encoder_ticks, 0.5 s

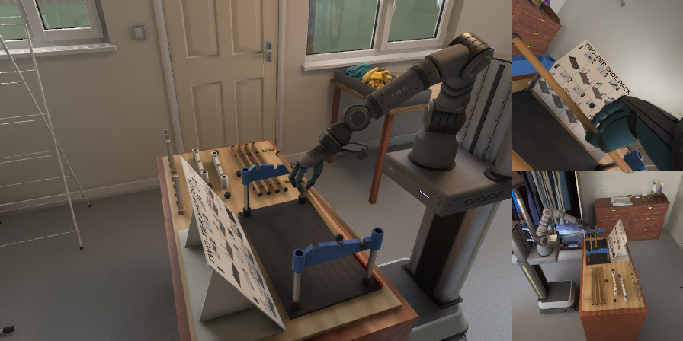R joints -54 31 -51 102 -127 -15 149, 591 106 226, 18 1 -98, 98 3 18, 7, tips 14 31 103, 18 51 104, 3 50 103. Torso joints 587. Base. Camera 923 739 704, -26 -82 -51, -95 32 -2
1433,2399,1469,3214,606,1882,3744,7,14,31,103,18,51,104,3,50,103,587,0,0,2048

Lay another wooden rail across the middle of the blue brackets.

1708,2366,1795,3246,761,2004,3456,0,15,43,99,18,45,103,3,45,100,587,0,0,2048
